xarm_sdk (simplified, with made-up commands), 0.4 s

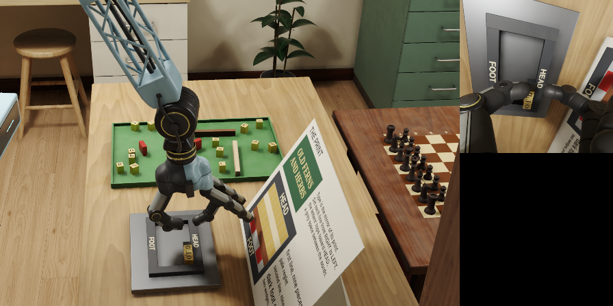R 602 -59 68, 7 2 -100, 95 30 8, 18, tips 0 -22 158, 30 125 157, 0 20 160, -30 124 157. Camera 698 -1245 1030, -1 84 -55, 100 3 3
arm.set_servo_cartesian([601.8, -58.5, 68.2, 175.6, 0.1, 107.5])
arm.set_gripper_position(102)
arm.move_thumb(0.0, -22.1, 158.0)
arm.move_index(30.3, 124.7, 157.0)
arm.move_middle(0.0, 19.5, 159.9)
arm.move_ring(-30.3, 124.1, 157.2)

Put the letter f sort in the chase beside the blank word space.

arm.set_servo_cartesian([599.3, 50.0, 87.5, 176.0, 0.2, 148.1])
arm.move_thumb(0.0, -22.0, 158.2)
arm.move_index(30.3, 124.7, 157.3)
arm.move_middle(0.0, 19.6, 159.9)
arm.move_ring(-30.3, 124.6, 156.7)
